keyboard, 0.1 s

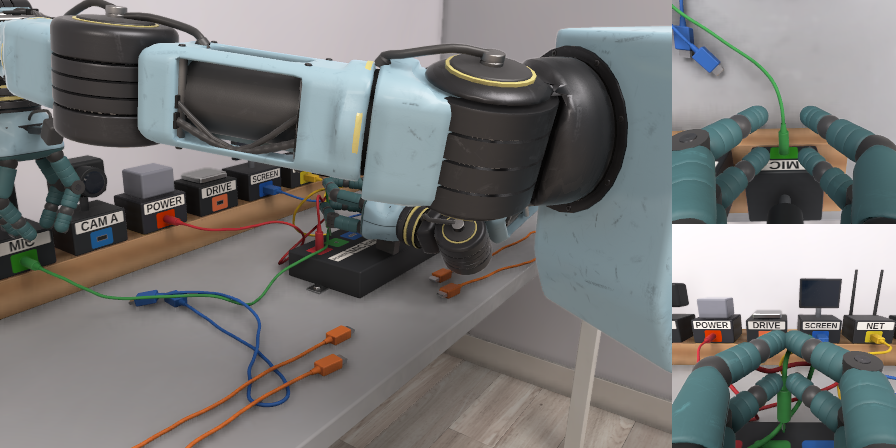R -6 261 907, -78 -11 61, 61 -1 79, 0, tips 19 -5 130, 19 7 130, -19 9 129, -19 -8 129. L -355 242 716, 6 100 -5, -64 0 -77, 22, tips 19 19 131, 19 -19 131, -19 -19 131, -19 19 131. Base. Camera 369, 0 32 95, 100 0 0

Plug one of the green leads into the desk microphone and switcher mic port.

R> d2 r1 s6
